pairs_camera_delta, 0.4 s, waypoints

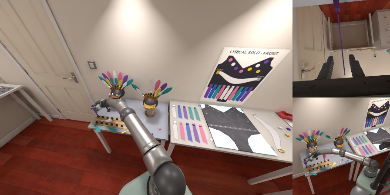R -535 93 986, -90 22 37, -16 63 -76, 36. Base. Head -27 40. Camera 875, 0 -77 -64

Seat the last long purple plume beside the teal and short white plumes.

position x=+0 y=+0 z=+0 grip=-36 | base forward=+0 left=+0 turn_left=+0.0
